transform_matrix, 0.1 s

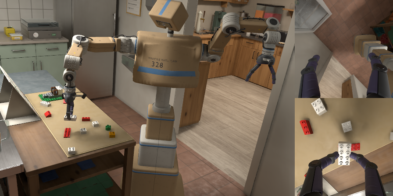R 395 -523 107, 0 0 -100, 100 6 0, 24, tips 0 -20 145, 0 22 146. L 300 501 382, 0 0 -100, 0 -100 0, 126, tips 0 75 146, 0 -74 147. Base. Camera 1774 -131 831, -92 1 -38, -2 100 9
right matrix: -0.058 0.998 0.003 0.395 0.998 0.058 -0.002 -0.523 -0.003 0.003 -1.000 0.107; gripper: 0.024; thumb: 0.000 -0.020 0.145; index: 0.000 0.022 0.146
left matrix: 1.000 0.000 -0.002 0.300 0.000 -1.000 0.000 0.501 -0.002 0.000 -1.000 0.382; gripper: 0.126; thumb: 0.000 0.075 0.146; index: 0.000 -0.074 0.147
base: 0.000 0.000 0.000

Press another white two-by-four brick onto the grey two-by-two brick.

right matrix: 0.284 0.959 0.001 0.369 0.959 -0.284 -0.002 -0.560 -0.001 0.002 -1.000 0.121; gripper: 0.010; thumb: 0.000 0.010 0.130; index: 0.000 -0.023 0.119
left matrix: 1.000 0.000 -0.002 0.300 0.000 -1.000 0.000 0.500 -0.002 0.000 -1.000 0.383
